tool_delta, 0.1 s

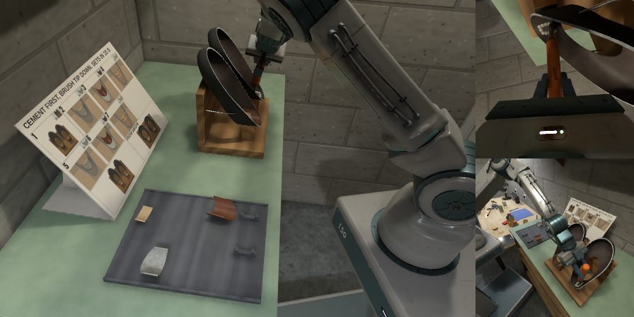R 96 463 993, -2 70 71, -98 -16 13, 25. Camera 665, 3 66 75, 100 -4 0

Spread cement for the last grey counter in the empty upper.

R505506497500500500475
